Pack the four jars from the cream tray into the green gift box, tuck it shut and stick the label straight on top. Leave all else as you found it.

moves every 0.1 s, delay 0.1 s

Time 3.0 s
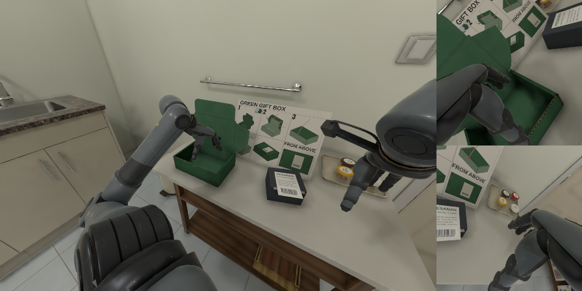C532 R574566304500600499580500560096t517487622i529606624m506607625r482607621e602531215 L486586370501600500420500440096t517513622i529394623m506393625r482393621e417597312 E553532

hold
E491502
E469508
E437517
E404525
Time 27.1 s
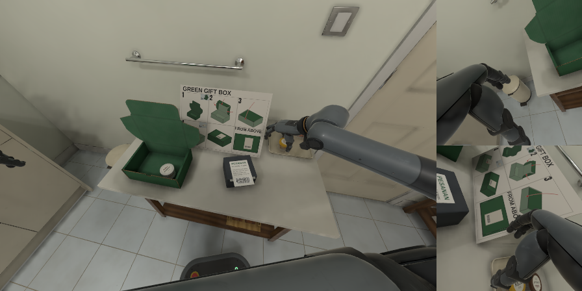C548 R565615357509599513437495578082t517497624i528596625m506596625r487540566e623563256 L367579289500600500514500401096t517513622i529394623m506393625r487460567e385591200 E492548

R536515533502515499500
R530517538503517498500
R519515531502513498500
R507507515501506499500
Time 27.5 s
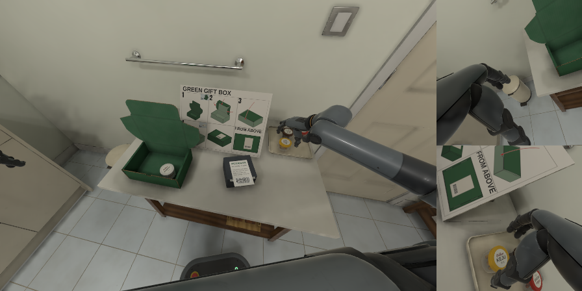C548 R580622372514598514456494590082t517497624i528596625m506596625r487540566e620572263 L367579289500600500514500401096t517513622i529394623m506393625r487460567e384591200 E492548

R500501503
hold
hold
hold
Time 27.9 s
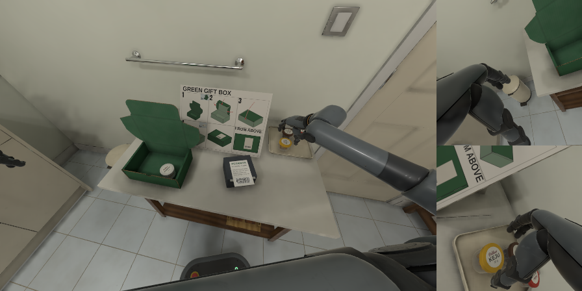C548 R581623374515598514458493591082t517497624i528596625m506596625r487540566e619573263 L367579289500600500514500401096t517513622i529394623m506393625r487460567e385591200 E492548

R500513500
R500524499
R500526498
R500522499
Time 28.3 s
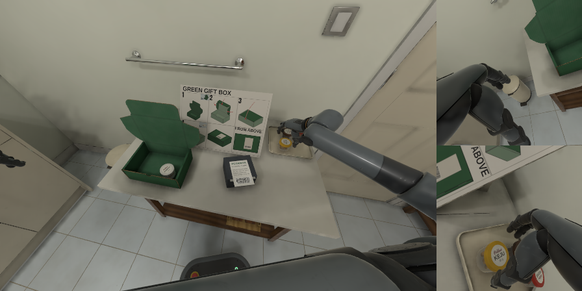C548 R581629374515598514458493591082t517497624i528596625m506596625r487540566e618577263 L367579289500600500514500401096t517513622i529394623m506393625r487460567e385591200 E492548

R500520499
R500517500
R499511500
hold
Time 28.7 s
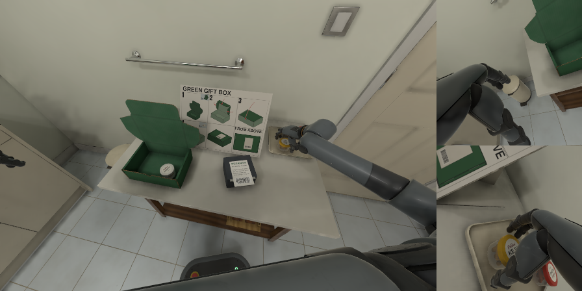C548 R580638373515598514458493591082t517497624i528596625m506596625r487540566e617581263 L367579289500600500514500401096t517513622i529394623m506393625r487460567e385591200 E492548

hold
Rt500503500i500497500m500498500
Rt500509500i499491500m500492500
Rt500512500i499488500m500488500
Rt500512500i499488500m500488500
